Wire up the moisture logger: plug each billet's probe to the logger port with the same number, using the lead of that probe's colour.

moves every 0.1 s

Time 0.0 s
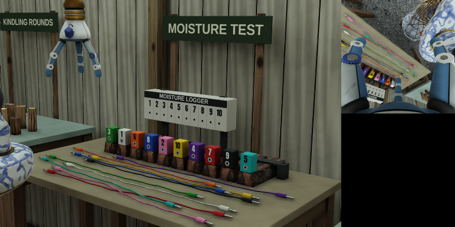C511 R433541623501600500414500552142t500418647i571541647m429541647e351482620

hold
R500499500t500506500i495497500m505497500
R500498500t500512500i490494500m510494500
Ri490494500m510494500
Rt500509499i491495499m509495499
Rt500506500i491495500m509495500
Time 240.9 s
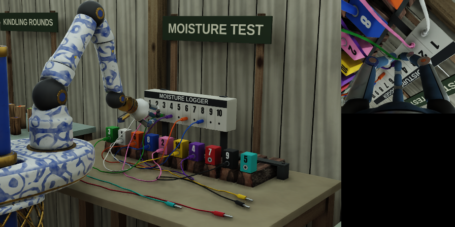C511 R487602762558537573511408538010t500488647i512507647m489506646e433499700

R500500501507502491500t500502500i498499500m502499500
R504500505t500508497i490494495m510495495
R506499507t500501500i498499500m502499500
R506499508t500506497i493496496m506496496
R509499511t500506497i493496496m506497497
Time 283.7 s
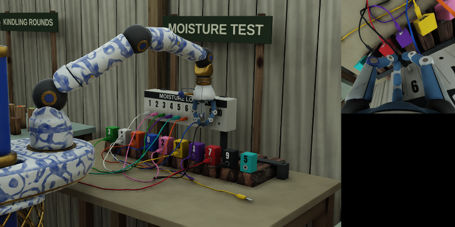C511 R535600726503600504524495597007t500491645i515509646m492502643e474518670

R502499503508500493500
R504499505
R506500507
R506499507
R504499506
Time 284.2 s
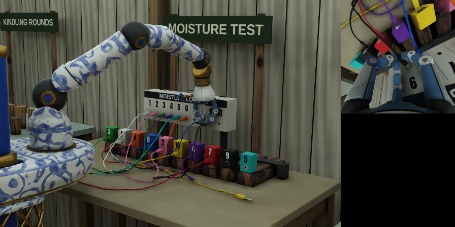C511 R537600728509599511523487596007t500490645i515508646m492500643e473517669

hold
hold
hold
R499500500502501496500t500507497i489494495m506500497
R498500498504501492500t500502499i496498498m502500499e492485486
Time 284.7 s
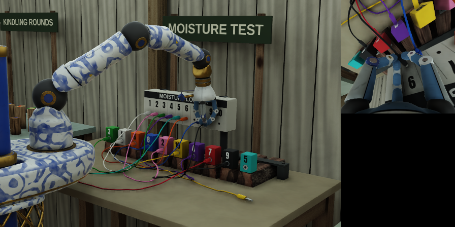C511 R538600728511599512523486596007t500490645i515508646m492500643e472516668

R497499497507502488500t500499500i501500500m499500500
R496500496509502485500t500498500i501500500m499500500
R495501495511502484500t500498500i501500500m498501500
R495501495512501484500t500497500i501500499m498501500
R495501495513500485500i501500499
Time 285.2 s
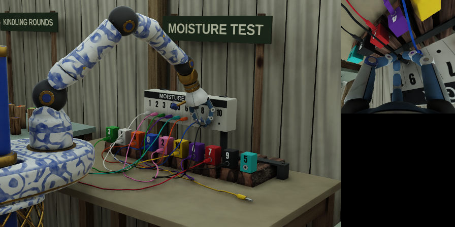C511 R537600727537589527520465591012t500488645i517510647m490501643e463503661

R495501496514500487500i501500499
R496502496516500488500t500499500m499501500
R496502497517500490500t500497501i499500501m497504502
R496502497518500492500i498499501m496505503
R497501496519500493500t500497501m496505503
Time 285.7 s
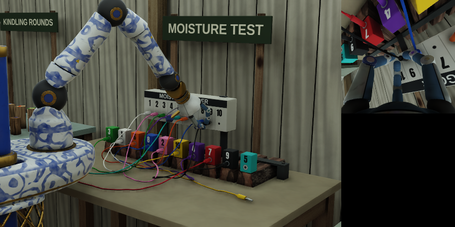C511 R535601725553569549511437577017t500484646i518509647m488505645e455497665

R498502496519500494500m497504502
R498501497518500496500i499500500
R499501498512500498500t500499500
hold
hold
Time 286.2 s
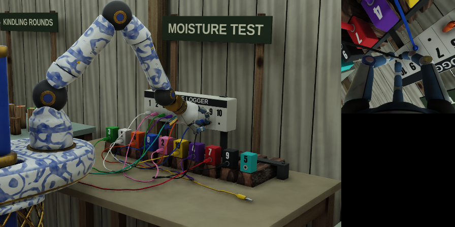C511 R534601724558552563506420560019t500483646i516509647m485508646e459500662

hold
R499501499508501499500t500502500i497498499m502499500
R498503498516502499500t500504500i495497499m504498500
R497504497520502499500i495497500
R498502498519502499500t500504500i496498500m504498500
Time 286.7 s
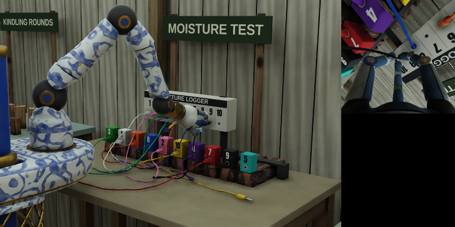C511 R533601724560539570506411544013t500486646i512507646m488507647e464505659

R501501501512501499500t500504500i496498500m504498500
R504500505t500502500i499500500m502499500
R505499508t500507496i489494494m510494494
R506499508t500507496m510494494
R508499509t500508496i489494494m510494494
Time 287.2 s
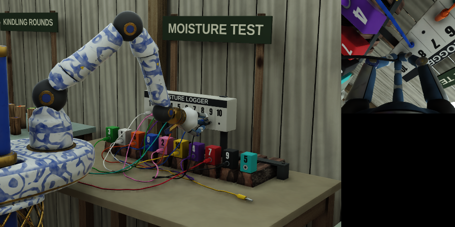C511 R535601725561531573506406535004t500489645i509505646m492504645e468509658

R510500512i488494493m510495494
R512501515t500509496i487494493m511495494
R514501517t500511495i485494492m512495493
R510501512i484493491
Rt500513494i483493491m514494493
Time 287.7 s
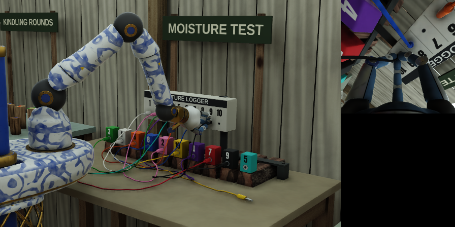C511 R537601728561531573506406534004t500488646i510502645m493502644e469510659

Rt500514493i482493490m514494492
Rt500515492i481493489m515494491
R508502509
R503503504t500510494i486496493m510497494
R499502497t500501498i497502499m499503500
R497500490497501502500t500494500i505506501m492507502
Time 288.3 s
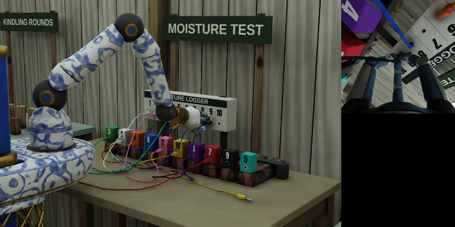C511 R537601728560531573506406535005t500488645i510504645m492504644e469509659

R497496484495501505500t500492501i507506501m490507502
R498487482491500508500t500491502i508506502m491506503
R500479483488501510500t500496501i504503501m496503502
R499477482489505509500t500499500
R498480479492510507500t500501500
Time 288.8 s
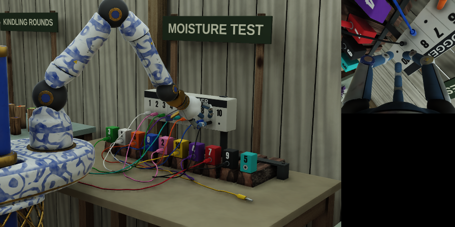C511 R536593718558550564521415548023t500480647i517510647m483510647e457498656

R500488474494514507500
R505496469494516507500
R509503466494516507500
R511508466495516508500
R512511468496517508500
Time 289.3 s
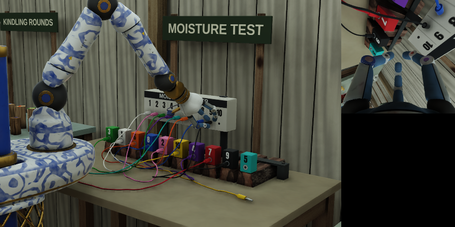C511 R539594701565564541546424546023t500481647i517510647m484510647e448492657

R513512469497517507500
R514513471497517508500
R514514471498517509500
R514515472498517509500
R514515473499516509500
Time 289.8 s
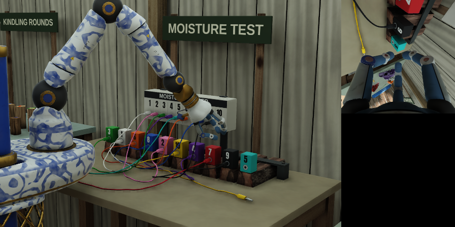C511 R546602685563575519569434531023t500481647i517510647m484510647e452495660

R514516474500516509500
R514516473500516510500
R514516475500515511500
R514516476501515511500
R514516476502515511500
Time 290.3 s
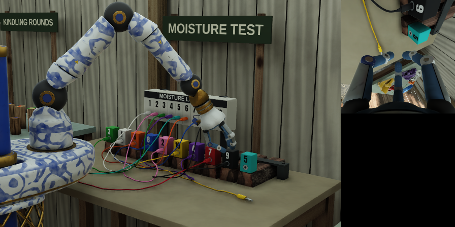C511 R553611671551586505586449509023t500481647i517510647m484510647e461501658

R513516477502515511500
R513516477502514512500
R514516478502513512500
R514516479502513513500
R513517479503513513500
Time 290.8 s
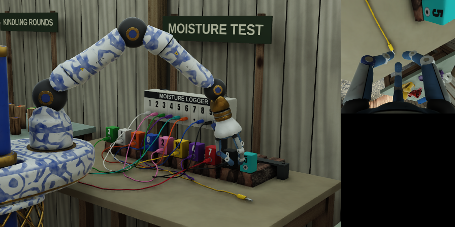C511 R560620659530596498594471484023t500481647i517510647m484510647e472514654

R513517479503513513500
R514518479502513513500
R513519481502512513500
R512519483502511513500
R510516487502509511500
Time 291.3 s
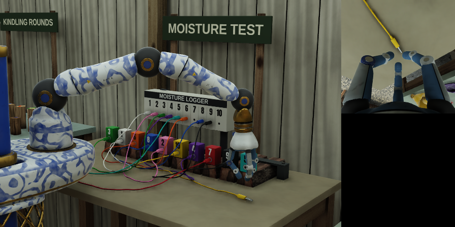C511 R565630649505600499593495463023t500481647i517510647m484510647e485537650

R506512492501507507500
R502507496500504503500
hold
R501499500500500500500
hold
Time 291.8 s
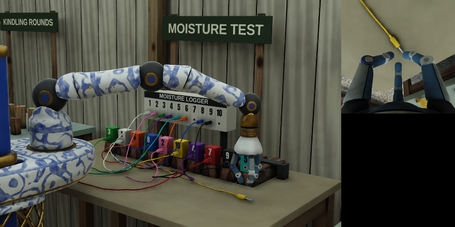C511 R566633648500600500591500458023t500481647i517510647m484510647e488548649

hold
R493505507
R487511514
R487518515
R491524510
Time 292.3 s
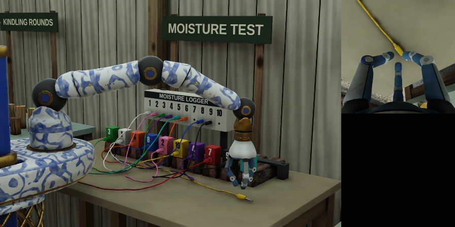C511 R562638653500600500591500458023t500481647i517510647m484510647e487544651

R495526505
R498522502
R499517501
R500512500
R500506500
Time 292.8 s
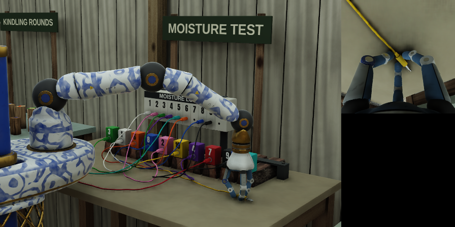C511 R561647653500600500591500458022t500481647i517510647m484510647e488549652

hold
Ri499500500
hold
Rt500503500i498499500m503498500
Rt500505500i496498500m505497500
hold
Rt500505500i498499500m505497500
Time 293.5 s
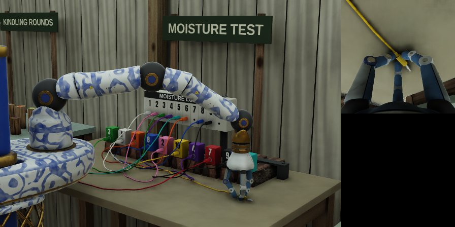C511 R561647653501600500591499458017t500485647i515508647m486508647e488549652

Rt500505500i500501500m500500499
Rt500506500
Rt500502499i496498499m504498499
Rt500505497i491493496m509495496
Rt500508495i486490492m514492493
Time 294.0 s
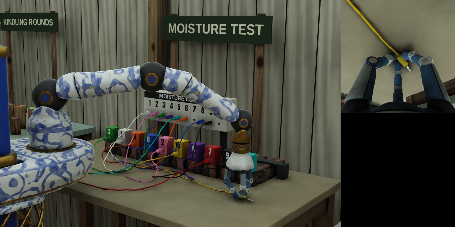C511 R561647654500600500591500458012t500488647i515509647m488505646e488549652

Rt500510494i485490491m514493492
Ri486490492m512497494
Ri487490493m509500497
Rm509501497
R499501500i487489493m509502497
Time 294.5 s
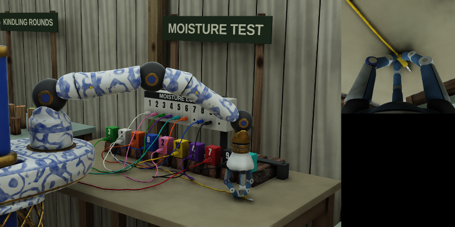C511 R561647654501600500591499458008t500489645i514509646m491502644e488549652

R499498499
R498492498500496501500
R496485497500492500500i486487491m509502497
R493476497500487500500i485491491m510496494
R490470499500483500500
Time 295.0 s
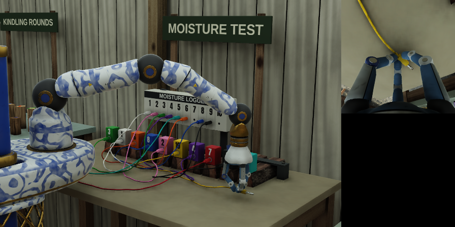C511 R559640652501600500596499471008t500490645i515508647m492503644e486542651

R488468503500482500500
R487468507500482500500
R486470510500482501500
R486471513500481501500
R486473516500481500500
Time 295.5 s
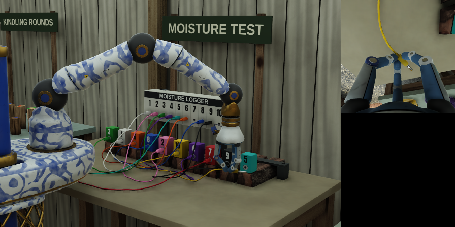C511 R552624657501600500600499505007t500490645i515509647m492502643e480526650

R486475518500482500500
R486477520500482501500
R486478523500482501500
R487479524500482500500
R487480525500482500500
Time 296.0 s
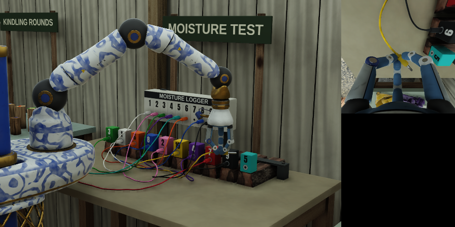C511 R545612669502600500593498538007t500490645i515509647m492502643e473514653

R488482526500481500500
R488483528500481500500
R489484528500482501500
R489486529500482501500e495494504
R491487530500482500500
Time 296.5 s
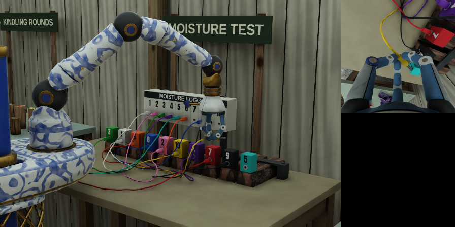C511 R539604684502600501575498566007t500490645i515509647m492502643e468509656

R491488531500482500500
R493490533501482500500
R494492533501482500500
R496494533500481500500
R499495533500481500500
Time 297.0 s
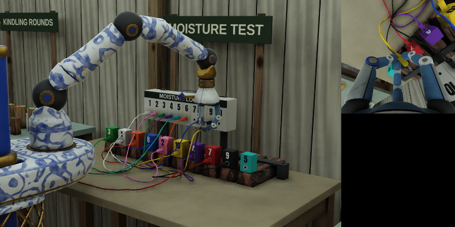C511 R536599701502600501548498588007t500490645i515509647m492502643e468509662

R502499534500482500500
R506502532500483500500
R508504525500486500500
R508505517501489500500
R505503509
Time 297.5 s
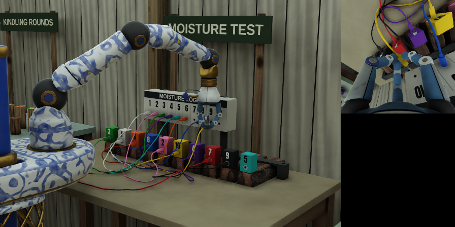C511 R539601714501600502524498597007t500490645i515509647m492502643e473516669

R501501502500498499500
hold
hold
R501500500
R501500501500501500500
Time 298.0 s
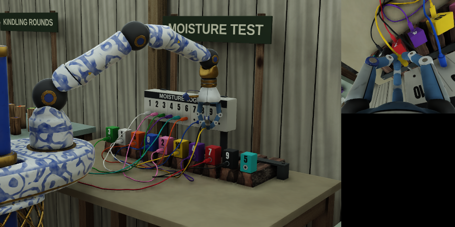C511 R539601715502600502524498597007t500490645i515509647m492502643e473516669

R503498504500504500500
R505496507500507500500
R506497508500505500500
R506499507500502500500
R506500507
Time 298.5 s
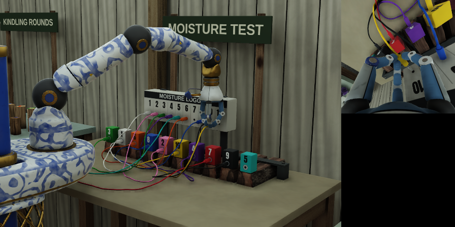C511 R542600718502600502531498595007t500490645i515509647m492502643e474520672

R506500507501500499500
R504500505505500496500
R503500503509500492500
R503500503508500494500
R504499505
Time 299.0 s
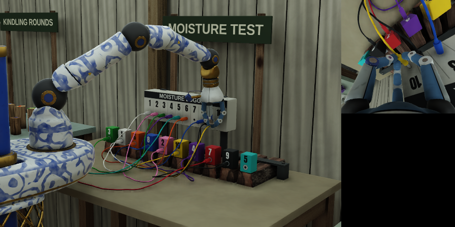C511 R544600720509599511530487594007t500490645i515509647m493501643e473517670

R506500507
R505499508
R504500506
R502500503
hold
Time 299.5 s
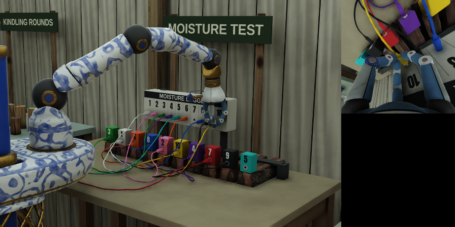C511 R546600722509599511530487594008t500489645i515507646m493500643e474519671

hold
R500500500501501496500t500507497i488494495m507499497
R499500499503501492500t500502499i496498498m502500499
R497500497504501487500t500499500i501500500m499500500
R497500497505501484500i501500500m499501500
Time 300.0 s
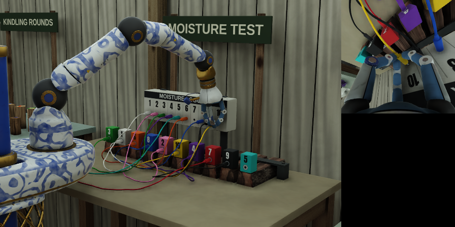C511 R546600722520597514529480594009t500488645i517508647m493501643e470513669

R495501496507500483500t500498500i501501500m498501500
R495501496508499483500t500497500i501500499m498501500
R495501496509499484500
R496501497510499485500
R496501497512498486500
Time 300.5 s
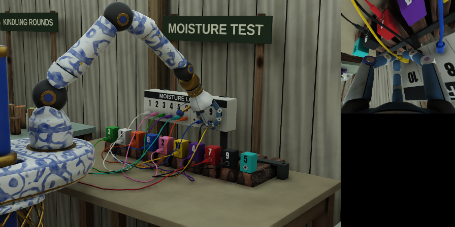C511 R544601720549582529519457588014t500485645i518509646m490502643e460501665

R496502497513498488500
R496502496515498490500t500499500i499500500m497503501
R497502496516497492500t500498501i497500500m496505502
R497502496517498494500m495506502
R498502496518498495500t500498501m496504502e512510476
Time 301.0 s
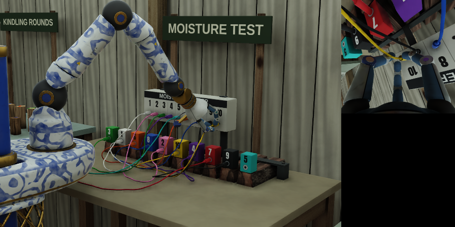C511 R543601719559562551508432573017t500483646i516509646m486507645e460500659

R498502497519498497500m498503502
R497502497518499498500m499502501
R498501498511500499500
hold
R500500501501499500500
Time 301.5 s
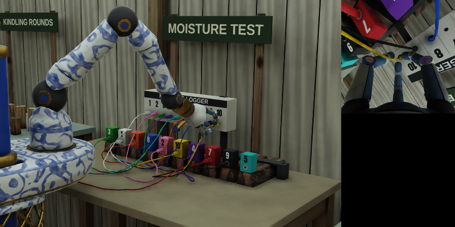C511 R542601718560549563505419559019t500483646i515509646m485509646e464505650

hold
hold
R500500500
R500500500501500500500t500502500i498499500m502499500
R500501498507500500500t500504500i497498500m504498500
R499502498514501501500t500505500i496498500
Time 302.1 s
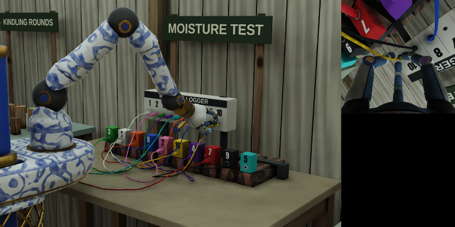C511 R542601718560546565504417555016t500484646i514508646m486508646e466506648

R498503497518501501500t500505500i496498500m504497500
R498502498518501500500t500505500i496498500m504497500
R501500501512501500500i496498500
R504499505t500507497i491495495m509495495
R505499507t500501500i499499500m501499500
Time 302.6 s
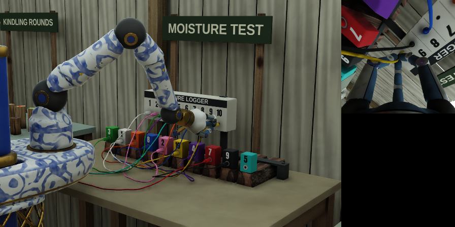C511 R542601718561531573506406534003t500491646i509505646m492504646e471514641

R506500508t500504498i495497497m505497497
R509500511t500508496i491495495m509495495
R512500515t500514493i485492491m514493491
R515501518t500516491i483492490m516493490
R515502518t500517490i481491488m517492488
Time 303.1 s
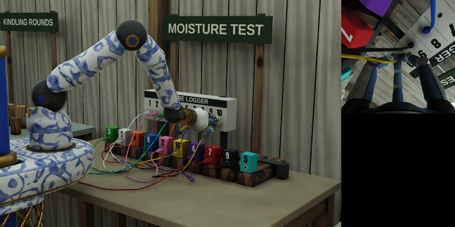C511 R544601721561530573506406534001t500490647i508503643m494501643e472515643

Rt500518489i480490488m518492488
R511502513t500521488i478490487m520491487
R511503512t500524485i475489484m523490484
Rt500525484i474488482m524490482
R510503511i474489483m523490483
R506503506t500518489i481493489m516494489
